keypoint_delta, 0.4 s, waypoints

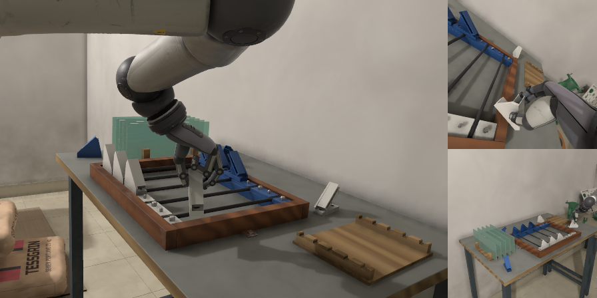R -35 204 641, -2 99 13, 99 -1 17, 18, tips 13 24 104, 20 55 105, 6 56 105, -8 36 48. Base. Camera 1113, 2 22 98, 100 -7 0

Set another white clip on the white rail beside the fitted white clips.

R436486567506500493473501502t500510497i499495499m500495498r500500500 B500500500
